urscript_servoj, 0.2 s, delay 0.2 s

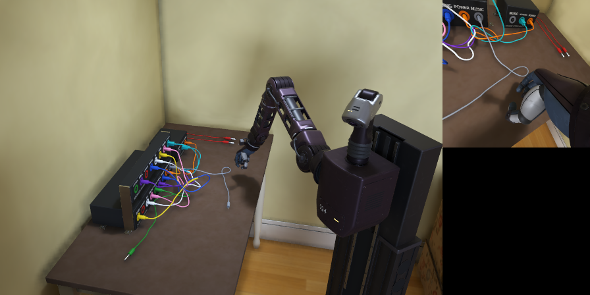R joints 13 123 -102 101 86 12 96, 89 -606 76, 26 27 -93, 1 -96 -28, 14, tips 14 21 91, 14 58 91, 5 37 62, -8 34 56, -18 33 49. Torso joints 630. Base. Camera 889 763 1054, -40 -78 -48, -89 45 1
servoj([0.2227, 2.1411, -1.7782, 1.7600, 1.5011, 0.2140, 1.6701])
rq_move(212)
set_thumb([0.014, 0.021, 0.091])
set_index([0.014, 0.058, 0.091])
set_middle([0.005, 0.037, 0.062])
set_ring([-0.008, 0.034, 0.056])
set_little([-0.018, 0.033, 0.049])
set_torso([0.630])
set_base([0.000, 0.000, 0.0000])

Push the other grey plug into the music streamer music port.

servoj([0.5444, 2.0637, -1.8577, 1.7792, 1.0841, 0.4499, 1.2595])
rq_move(210)
set_middle([0.005, 0.036, 0.063])
set_base([0.000, 0.000, -0.0002])
